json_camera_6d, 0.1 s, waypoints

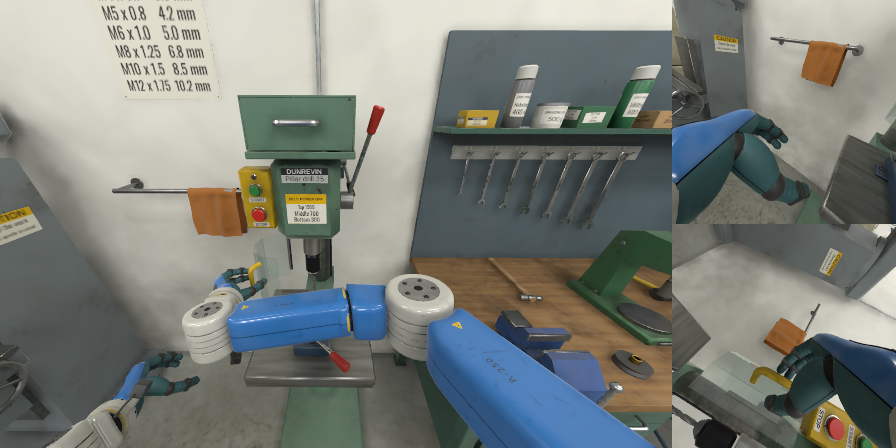R -209 140 571, 42 -10 90, -90 -19 39, 36, tips 15 21 125, 21 72 126, 4 73 125. L -344 330 505, 43 30 85, 82 25 -51, 66, tips 15 -6 124, 21 -87 126, 5 -88 126. Base. Head 0 26. Camera 1614, 0 -90 -44
{"right": {"position": [-0.209, 0.140, 0.571], "rotation": [-0.131, 0.976, 0.174, -0.900, -0.191, 0.393], "gripper": 0.036, "thumb": [0.015, 0.021, 0.125], "index": [0.021, 0.072, 0.126], "middle": [0.004, 0.073, 0.125]}, "left": {"position": [-0.344, 0.330, 0.505], "rotation": [0.364, -0.920, 0.144, 0.825, 0.247, -0.508], "gripper": 0.066, "thumb": [0.015, -0.006, 0.124], "index": [0.021, -0.087, 0.126], "middle": [0.005, -0.088, 0.126]}, "base": [0.000, 0.000, 0.000], "head": [0.002, 0.451]}

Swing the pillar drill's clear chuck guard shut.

{"right": {"position": [-0.209, 0.140, 0.571], "rotation": [-0.133, 0.976, 0.172, -0.900, -0.191, 0.391], "gripper": 0.034, "thumb": [0.015, 0.025, 0.124], "index": [0.021, 0.068, 0.126], "middle": [0.004, 0.069, 0.125]}, "left": {"position": [-0.344, 0.330, 0.505], "rotation": [0.362, -0.920, 0.150, 0.828, 0.243, -0.506], "gripper": 0.066, "thumb": [0.015, -0.006, 0.124], "index": [0.021, -0.087, 0.126], "middle": [0.005, -0.088, 0.126]}, "base": [0.001, -0.001, 0.000], "head": [0.017, 0.454]}
